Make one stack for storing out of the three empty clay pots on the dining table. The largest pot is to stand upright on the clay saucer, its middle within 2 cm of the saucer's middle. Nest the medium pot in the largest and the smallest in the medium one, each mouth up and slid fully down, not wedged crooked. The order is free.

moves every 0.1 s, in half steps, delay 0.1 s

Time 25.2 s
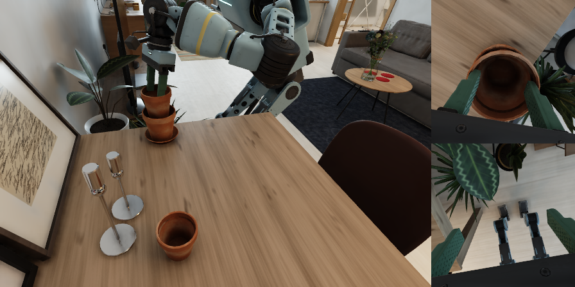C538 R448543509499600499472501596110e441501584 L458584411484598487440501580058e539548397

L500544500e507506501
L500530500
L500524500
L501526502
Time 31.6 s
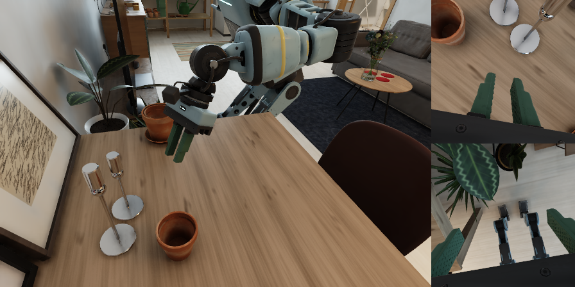C538 R448543509499600499472501596110e441501584 L480590347466587466430500572022e570533396

L531508396491494512500
L528508402491496509500
L521508424494496506500
L514506451
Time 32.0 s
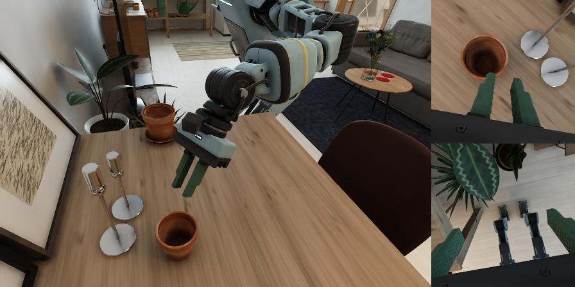C538 R448543509499600499472501596110e441501584 L487592324461582458427500568022e568535396

L507502475
hold
L499500498
hold
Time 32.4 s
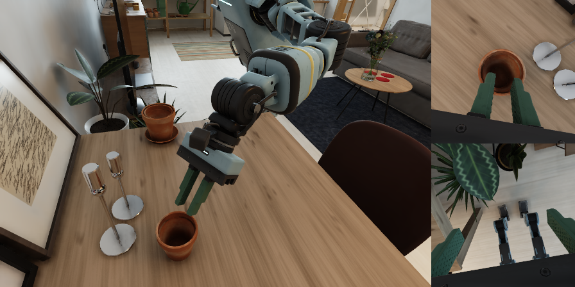C538 R448543509499600499472501596110e441501584 L489593318460581457426500568022e565537395

hold
L493516495
L487532489e473518497
L481546483
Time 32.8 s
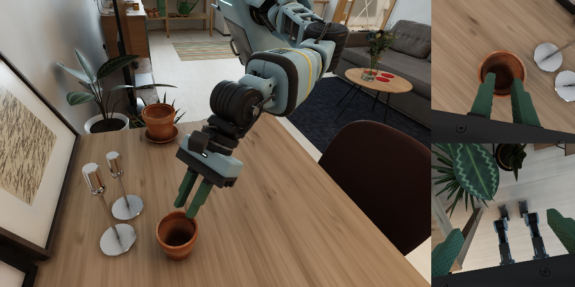C538 R448543509499600499472501596110e441501584 L488595317460581457426500568022e564538395

L480546477
L483542482
L489528488498500501537
L496516493
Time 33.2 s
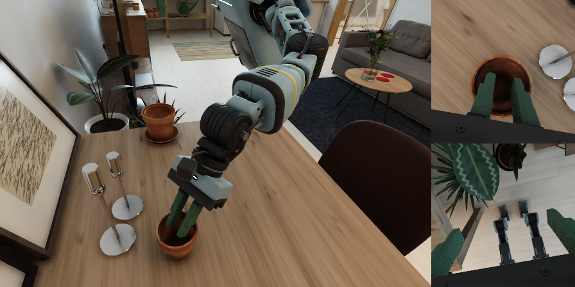C538 R448543509499600499472501596110e441501584 L484605313460581457427500568022e554546395

L498508497
hold
hold
hold
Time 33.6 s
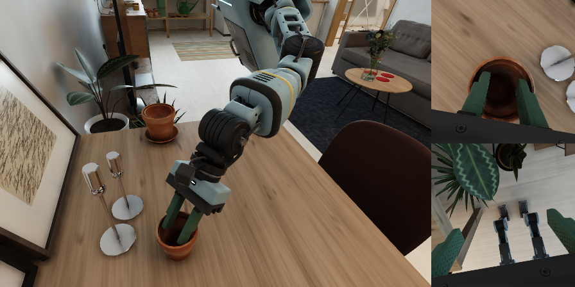C538 R448543509499600499472501596110e441501584 L484606312460581457427500568042e553547395

hold
hold
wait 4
L499478503
L497454511
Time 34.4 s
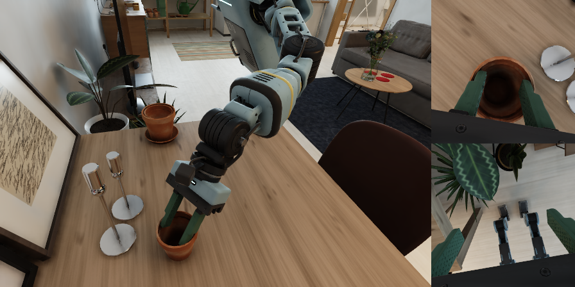C538 R448543509499600499472501596110e441501584 L484606312460581456426500568044e553547395

L492434534
L485430559500502500500
L480438578502504499500
L475448590502504499500
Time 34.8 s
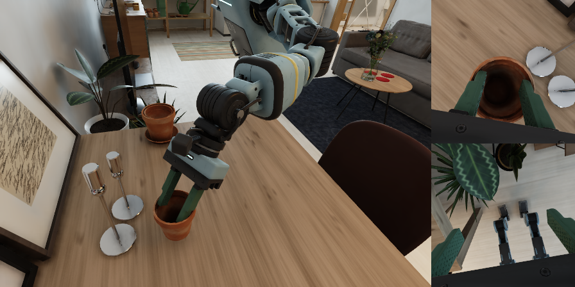C538 R448543509499600499472501596110e441501584 L482594319460581456427500568044e561540395

L472458598
L473464600500504500500
L472470601
L472474601500504500500
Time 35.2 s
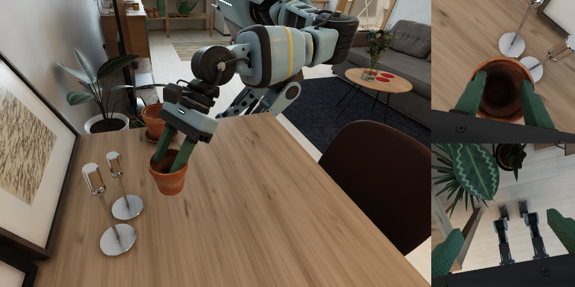C538 R448543509499600499472501596110e441501584 L477584339459581457428501570044e569533396

L471478603
L471480603502504499500
L470482602
L470484602500504500500
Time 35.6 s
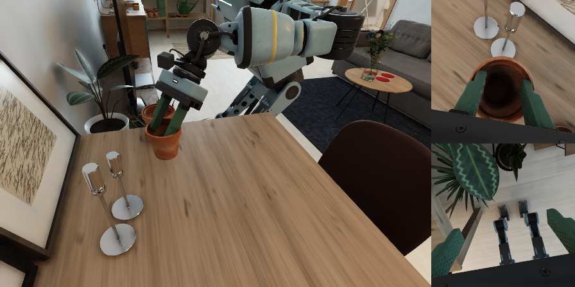C538 R448543509499600499472501596110e441501584 L471578361458581458430501571044e570531396

L469486604501504502500
L471486603501504502500
L471488603500504500500e456524495
L470492602500504500500
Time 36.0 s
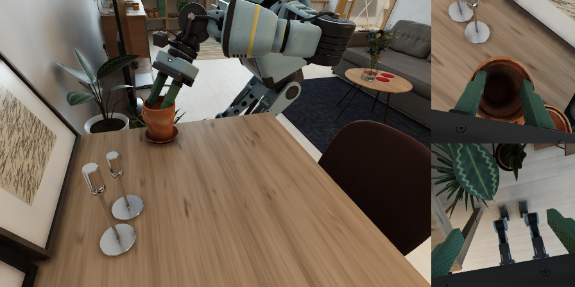C538 R448543509499600499472501596110e441501584 L464575383457581460432500573044e565535395

L471494599500504500500
L476500592
L480502571
L485504547
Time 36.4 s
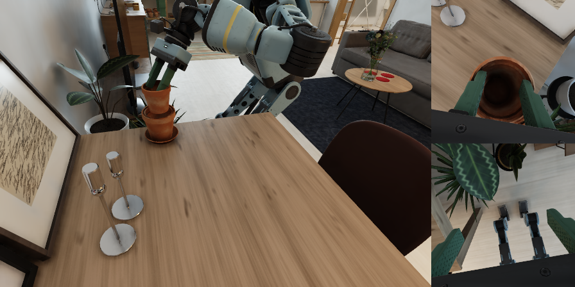C538 R448543509499600499472501596110e441501584 L459574404456581461433500575044e553542395

L492504523
hold
hold
hold
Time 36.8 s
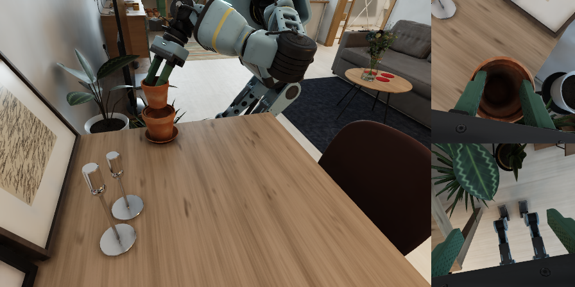C538 R448543509499600499472501596110e441501584 L457575410456581461434500575044e547545395

hold
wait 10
L501524502
L499552503
L498576501503500501500e510512501
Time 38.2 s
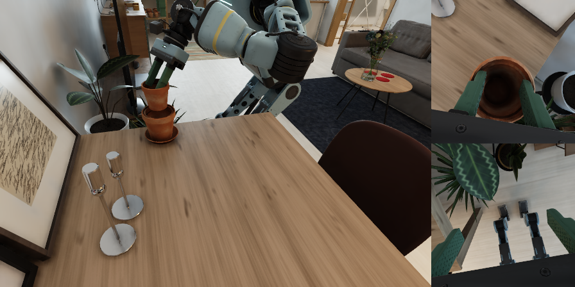C538 R448543509499600499472501596110e441501584 L457578411456581461434500575045e548546395

L498584501
L502570499
L501548502
L500532500
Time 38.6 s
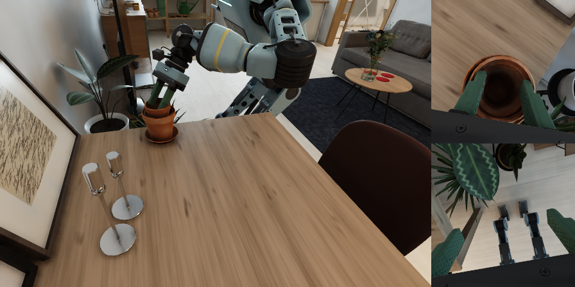C538 R448543509499600499472501596110e441501584 L456594410456581462434499575045e550549396

L500524500
L500512500
hold
hold
hold
